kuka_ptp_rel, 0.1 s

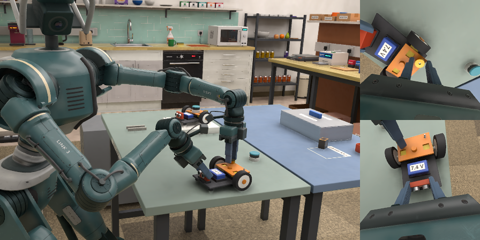R joints 47 11 -62 99 -150 74 29, 492 81 53, 48 42 -77, 65 -76 -1, 45. L joints 82 30 -86 70 -97 87 -163, 569 195 67, 0 0 -100, 38 93 0, 31. Torso joints 355. Base. Camera 640 -1035 535, -20 94 -27, 98 21 3

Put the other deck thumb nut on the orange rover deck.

R: GRIP(41.2)
L: PTP_REL {A1 0.71, A2 2.54, A3 0.53, A4 3.50, A5 0.52, A6 1.28, A7 5.16}
